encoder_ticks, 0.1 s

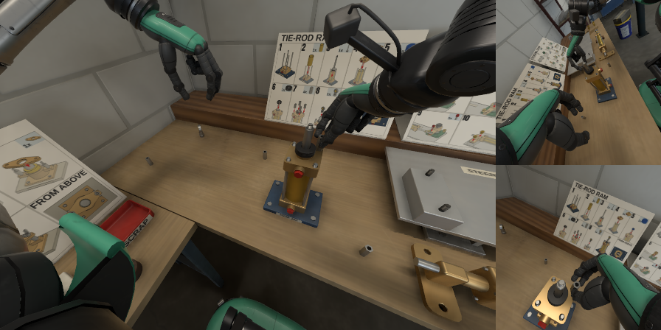R joints 103 38 -75 121 67 -80 86, 467 20 1045, -2 33 -94, 100 7 0, 12, tips 13 34 124, 25 61 125, 4 61 125, -9 40 58, -22 41 53. L joints 132 77 -94 101 127 -87 -38, 437 290 1123, 1 -1 -100, -35 94 -1, 40, tips 15 -20 125, 23 -74 125, 6 -75 126, -10 -41 66, -22 -39 60. Torso joints 206. Base. Head 24 36. Camera 153 36 1257, 63 33 -71, 40 -91 -7
3217,2480,1199,3420,2809,1138,3022,12,13,34,124,25,61,125,4,61,125,-9,40,58,-22,41,53,3548,2928,984,3200,3498,1063,1615,40,15,-20,125,23,-74,125,6,-75,126,-10,-41,66,-22,-39,60,206,0,0,2048,2322,2458

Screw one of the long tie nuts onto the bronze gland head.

3155,2515,1252,3332,3001,1277,2588,14,13,33,124,25,63,125,4,62,125,-9,40,58,-21,41,52,3547,2928,983,3199,3497,1063,1614,40,15,-19,125,23,-74,126,6,-75,126,-10,-41,66,-22,-39,59,207,0,0,2048,2322,2458
